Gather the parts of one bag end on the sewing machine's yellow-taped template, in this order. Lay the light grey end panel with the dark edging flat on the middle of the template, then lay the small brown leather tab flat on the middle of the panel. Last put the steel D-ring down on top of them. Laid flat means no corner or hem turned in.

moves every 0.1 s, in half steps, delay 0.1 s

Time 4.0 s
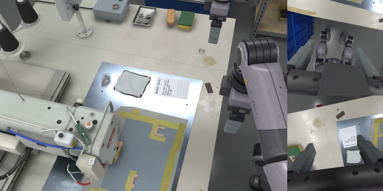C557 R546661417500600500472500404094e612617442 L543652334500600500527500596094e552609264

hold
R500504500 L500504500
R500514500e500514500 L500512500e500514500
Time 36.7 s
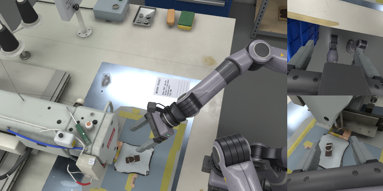C557 R479705348421555475470500595070e580671406 L534691303500600500527500596094e555655237

R556454591
R546466574
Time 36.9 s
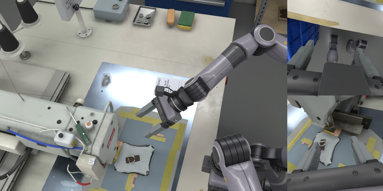C557 R485699358420555475470500595070e585667417 L534691303500600500527500596094e555655237

R533478551e534482549
R515490526
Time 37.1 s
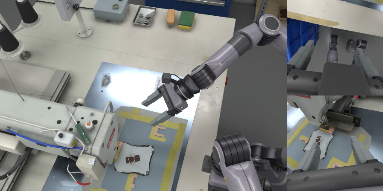C557 R489697364421555475470500595070e589665422 L534691303500600500527500596094e555655237

hold
R500502500
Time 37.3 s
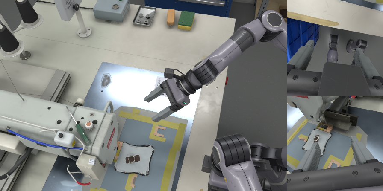C557 R490696365421555475470500595070e590665423 L534691303500600500527500596094e555655237

hold
hold
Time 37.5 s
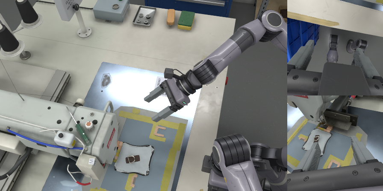C557 R490697365421556475470500595070e590665423 L534691303500600500527500596094e555655237

hold
hold
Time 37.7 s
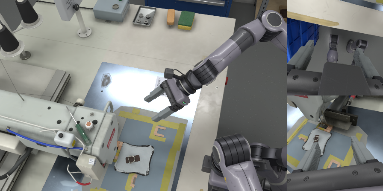C557 R490697365421556475470500595070e590665423 L534691303500600500527500596094e555655237

hold
hold
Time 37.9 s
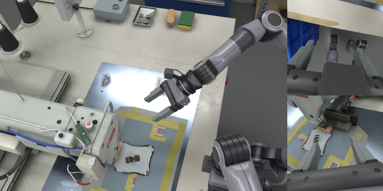C557 R490697365421556475470500595070e590665423 L534691303500600500527500596094e555655237

hold
hold
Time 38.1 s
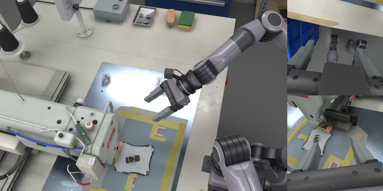C557 R490697365421556475470500595070e590665423 L534691303500600500527500596094e555655237

done
